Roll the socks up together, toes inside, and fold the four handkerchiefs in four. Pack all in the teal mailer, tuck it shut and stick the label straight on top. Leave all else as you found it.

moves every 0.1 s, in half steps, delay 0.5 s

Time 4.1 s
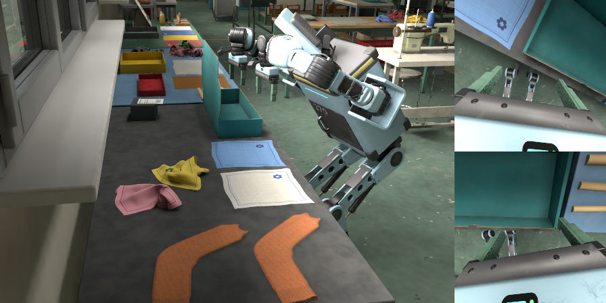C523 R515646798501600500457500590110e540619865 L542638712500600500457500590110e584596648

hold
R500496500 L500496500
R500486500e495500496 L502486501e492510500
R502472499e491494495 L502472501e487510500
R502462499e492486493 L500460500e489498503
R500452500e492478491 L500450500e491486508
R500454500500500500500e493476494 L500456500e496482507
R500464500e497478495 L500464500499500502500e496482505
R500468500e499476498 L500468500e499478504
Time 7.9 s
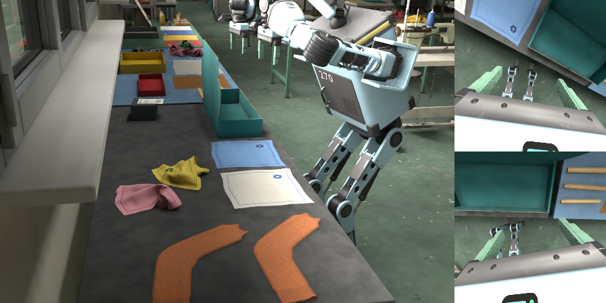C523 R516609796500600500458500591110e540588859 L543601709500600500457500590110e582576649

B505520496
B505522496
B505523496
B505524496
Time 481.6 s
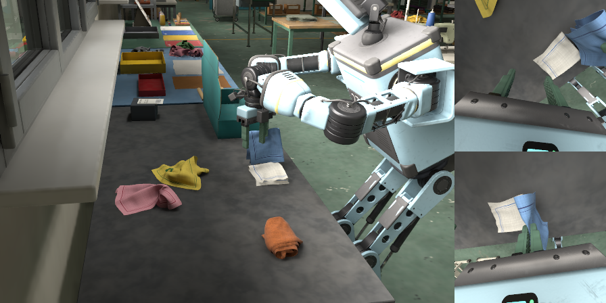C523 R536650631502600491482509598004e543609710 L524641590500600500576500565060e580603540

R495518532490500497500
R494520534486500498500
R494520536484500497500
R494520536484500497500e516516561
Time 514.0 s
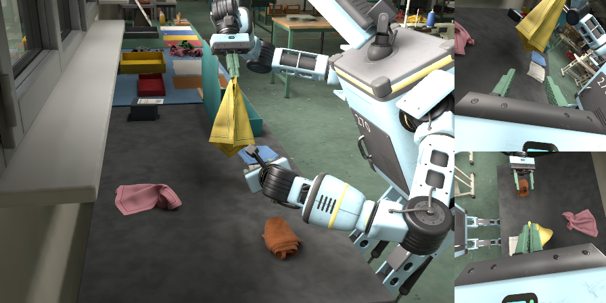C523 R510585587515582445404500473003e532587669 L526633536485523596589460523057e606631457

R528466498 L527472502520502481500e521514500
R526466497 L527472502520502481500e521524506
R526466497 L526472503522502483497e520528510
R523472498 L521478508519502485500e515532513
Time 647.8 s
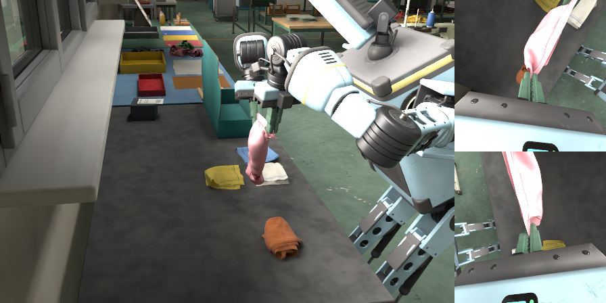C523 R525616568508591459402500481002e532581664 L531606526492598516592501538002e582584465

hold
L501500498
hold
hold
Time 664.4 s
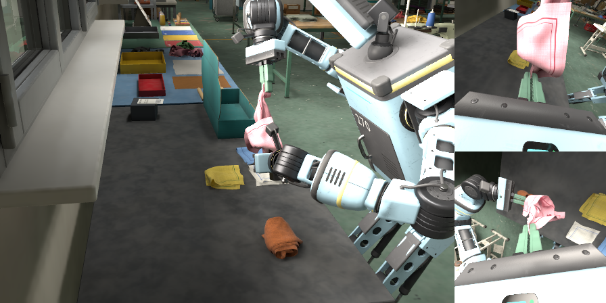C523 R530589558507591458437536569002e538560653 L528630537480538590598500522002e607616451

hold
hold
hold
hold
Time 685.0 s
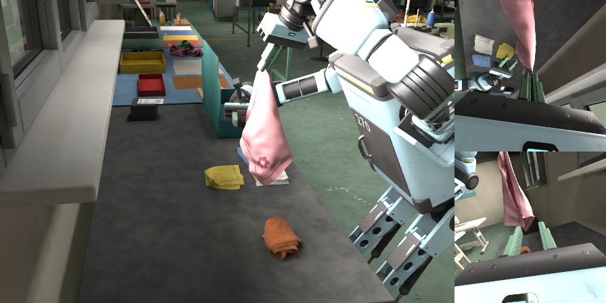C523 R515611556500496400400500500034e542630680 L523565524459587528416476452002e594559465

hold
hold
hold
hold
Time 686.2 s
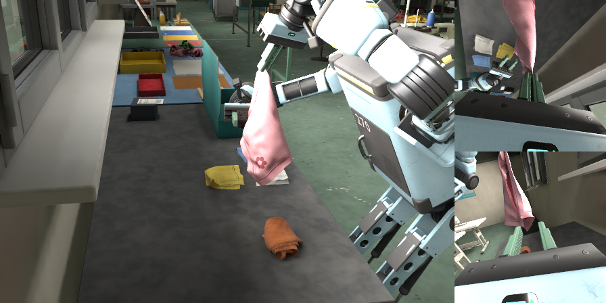C523 R515611555500496400400500500034e542630680 L523565524459587528416476452002e594559465

R509466469494492500500
R509460463494492500500e485494460 L500500500
R508464465494492500500e484492462
R508476467
R505492470498498499500
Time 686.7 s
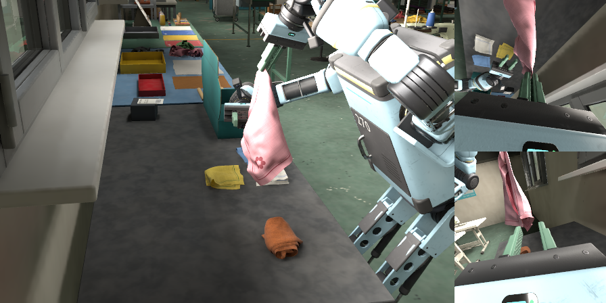C523 R515611555500496400400500500034e542630680 L523565524459587528416476452002e594559465

R503496470
R503496470
R501496469
R502498471
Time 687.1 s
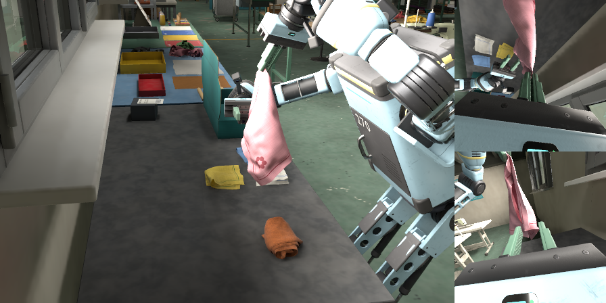C523 R517603547507492401400499493034e538628670 L523565524459587528416476452002e594559465

R503500484
R501500496
hold
hold
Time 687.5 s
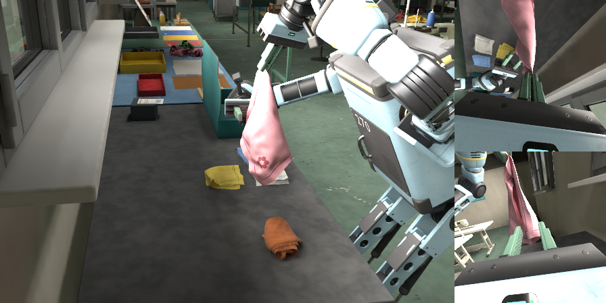C523 R517602542507491401400500493034e537628666 L523565524459587528416476452002e594559465

hold
hold
hold
hold
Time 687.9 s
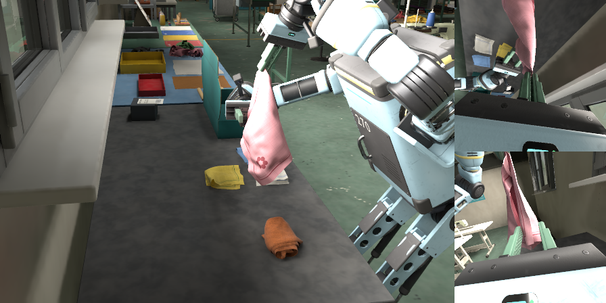C523 R517602538507491401400500493034e536627662 L523565524459587528416476452002e594559465

R501500498
R503500497500500500496
R505502497
R505502497
hold
R502500501
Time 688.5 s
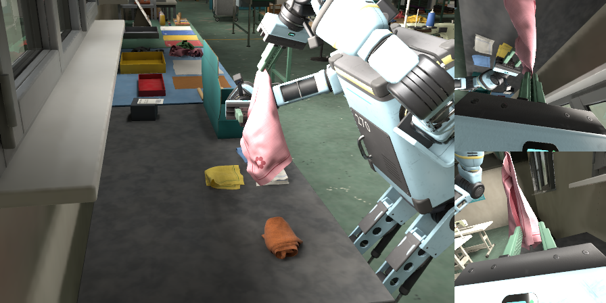C523 R517602538507491401400500493034e536627662 L523565524459587528416476452002e594559465

R502500501500500500494
R500500500
hold
R500500500500500500494
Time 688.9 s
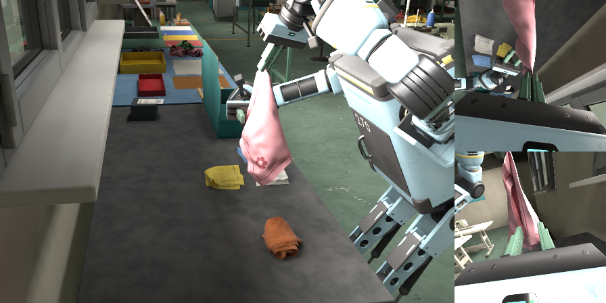C523 R518602537507491401400500493030e536627662 L523565524459587528416476452002e594559465

hold
R500500500
hold
R500500500500500500492
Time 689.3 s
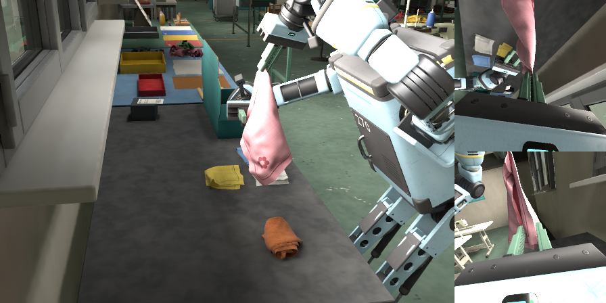C523 R518602537507491401400500493024e536627662 L523565524459587528416476452002e594559465

hold
hold
hold
R500500500500500500497
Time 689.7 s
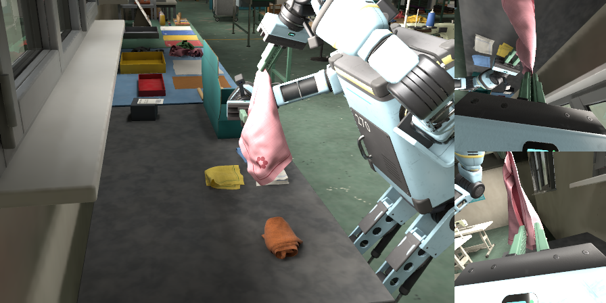C523 R518602537507491401400500493018e536627662 L523565524459587528416476452002e594559465

R500500500500500500497
R500500500500500500495
R500500500500500500495
hold
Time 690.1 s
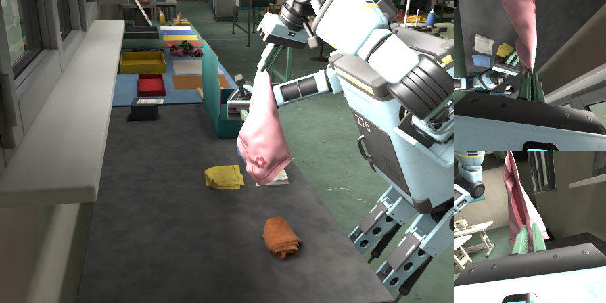C523 R518602537507491401400500493011e536627662 L523565524459587528416476452002e594559465

hold
hold
hold
hold
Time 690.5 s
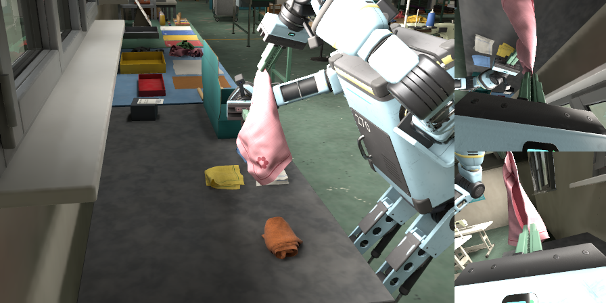C523 R518602537507491401400500493002e536627662 L523565524459587528416476452002e594559465

hold
hold
hold
hold
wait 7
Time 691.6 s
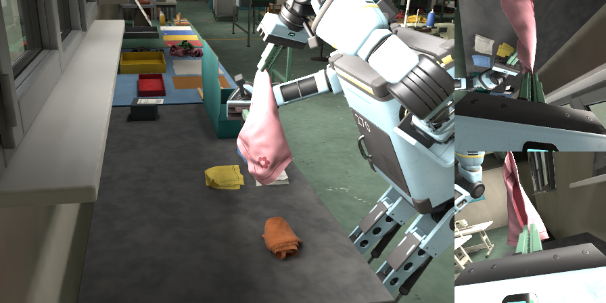C523 R518602537507491401400500493002e536627662 L523565524459587528416476452002e594559465

hold
hold
hold
hold
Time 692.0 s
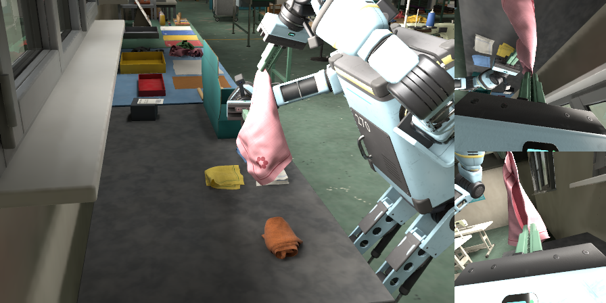C523 R518602537507491401400500493002e536627662 L523565524459587528416476452002e594559465

hold
hold
hold
hold
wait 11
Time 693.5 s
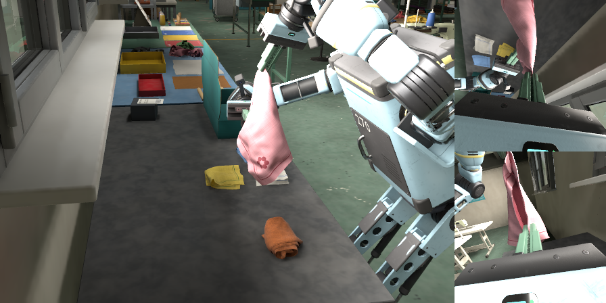C523 R518602537507491401400500493002e536627662 L523565524459587528416476452002e594559465

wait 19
R504502514512498501500 L504510501502504499500e506504493
R509502528522498502500 L509522505505506497500e507510490
R509500534526498503500 L510526507506508495500e505514489
R509504534529496502500e491420539 L508526507506508495500
R507504533529496502500e496422534 L507524504506508495500
R509504534526496503500e500432529 L509524505506508495500
R509504534526496503500e503438526 L509524505506508495500
R508504536528498504500e505444524 L509526505506508495500
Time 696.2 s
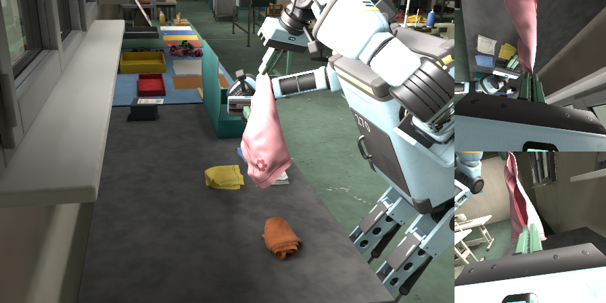C523 R520602541508502400400499492002e535620667 L525568525461587531414478454002e595560464

R509502534528498504500e506448521 L509524505506508495500
R509504534529496502500e506452514 L509526505504508495500
R509502534527496502500 L508524507506508495500
R508504536526498503500 L508526507506508495500
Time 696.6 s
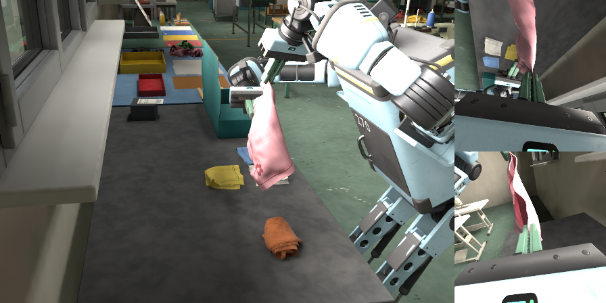C523 R522603549511524404401499489002e534600676 L527574526466586538410483459002e596564461

R511506532526498503500 L512530508503508497500
R513506527526498503500 L516532509503506497500
R512506524524498503500 L518532511505506497500
R512508524524498503500 L516532511506506495500
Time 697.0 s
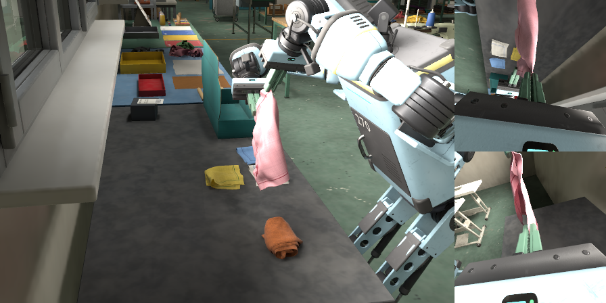C523 R523604556512541410401500487002e535592679 L528579527471586542408487463002e596567460

R512508524524498503500 L516534511504508495500
R512506524524498505500e509460498 L516534511503508497500
R513506527524498505500e509460496 L516534509503506497500
R513506527526498503500e506470493 L518534509505506497500
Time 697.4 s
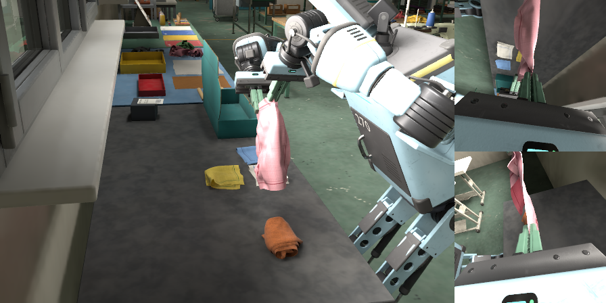C523 R526605563511560420401500486002e537582681 L532586529476585547406490468002e597572457

R511508526524498503500e506472493 L518534511505506497500
R511508528524500505500e506474493 L516534509504506495500
R512506529524500505500e506476493 L516534509504508495500
R511506528524498503500e507474492 L516534509503508497500
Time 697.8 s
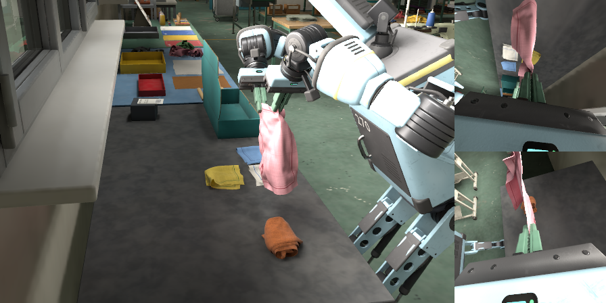C523 R528606568510571431401499484002e538577680 L534593532480584550404494473002e598575456

R510506530526498503500 L517534507501506496500
R511504528524500505500 L515532504501506496500
R505502520516500503500 L510522501
hold
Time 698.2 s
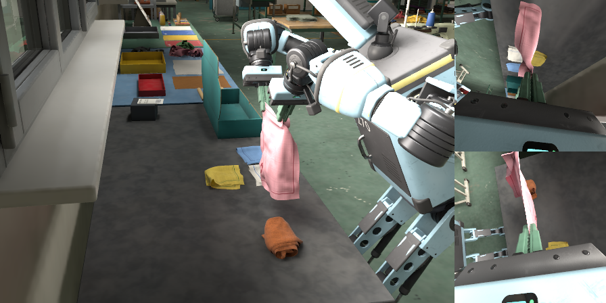C523 R532608574508584446401499483002e539569679 L538601535486582555402497478002e599580454

hold
R498500506
hold
hold
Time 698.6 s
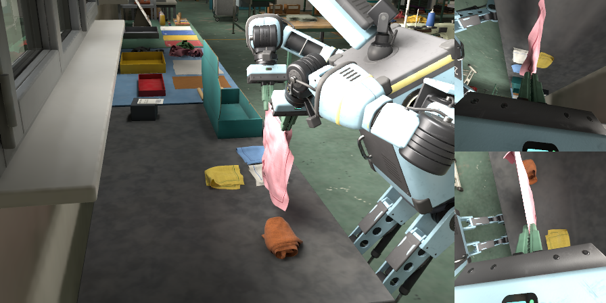C523 R534609579507591459402499483002e541565677 L541607537489581557402500482002e600583453

hold
hold
hold
hold
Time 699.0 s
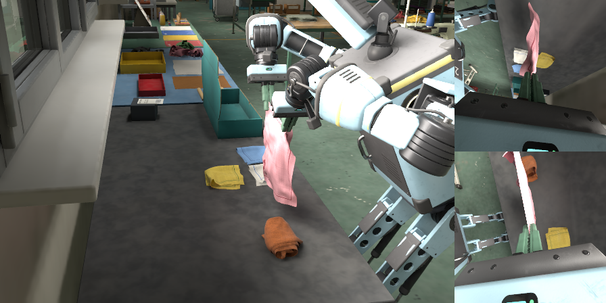C523 R534609579507591460402500482002e541565676 L542608537489581558402500483002e600583453

hold
hold
hold
hold
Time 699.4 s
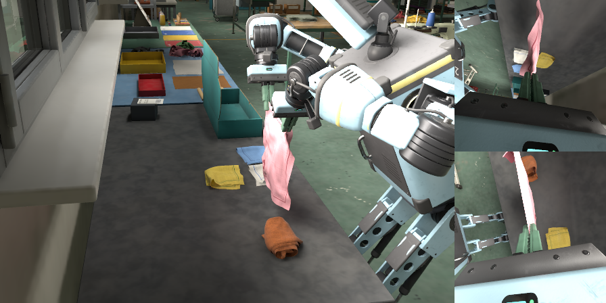C523 R534609579507591460402500482002e541565676 L542608537489581558402500482002e600583453

hold
hold
hold
hold
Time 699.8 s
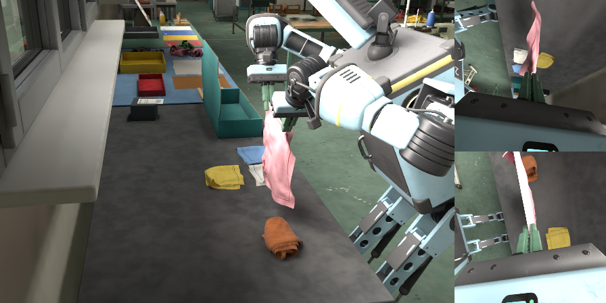C523 R534609579507591460402500482002e541565676 L542608537489581558402500482002e600583453

hold
hold
hold
hold
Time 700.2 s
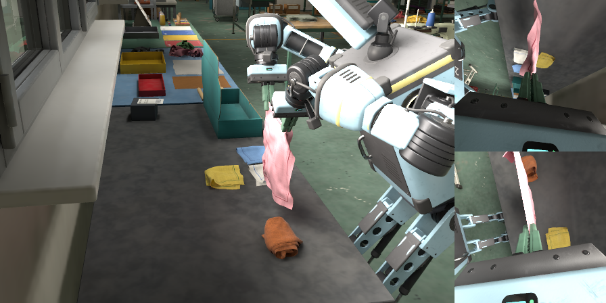C523 R534609579507591460402500482002e541565676 L542608537489581558402500482002e600583453

hold
hold
hold
hold
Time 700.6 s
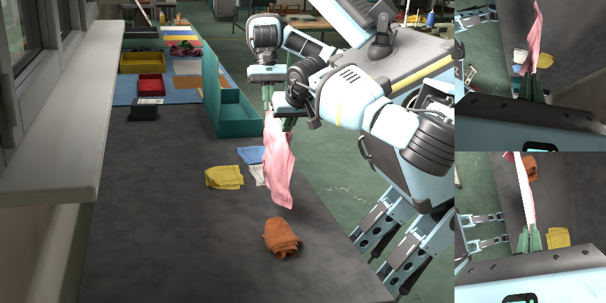C523 R534609579507591460402500482002e541565676 L542608537489581558402500482002e600583453

R500500506 L501504496504498499500
R502502509502500501500 L501506502510498501500
R502504507504500501500 L503508505510500501500
R502504507 L502508507510500501500
R505504506502500501500 L504508507512500501500
R505504506502500501500 L504508509514500502500
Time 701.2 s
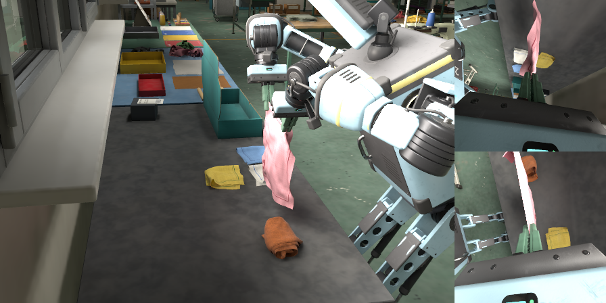C523 R534609579507591460402500482002e541565676 L542608537489581558402500482002e600583453

R505504504502500501500 L503506511514498502500
R503504503502500501500 L501506511512498501500
L500504506508500502500
hold
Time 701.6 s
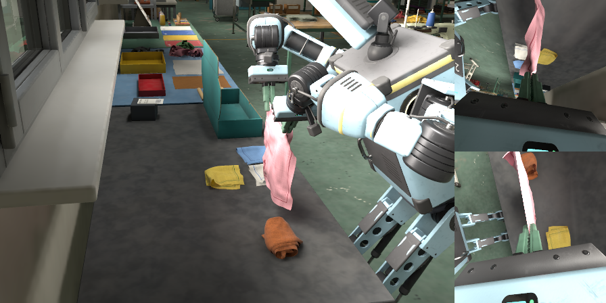C523 R535610580507592461402500482002e541564677 L542609539489576564402500482002e602586452

R502500501
hold
hold
hold
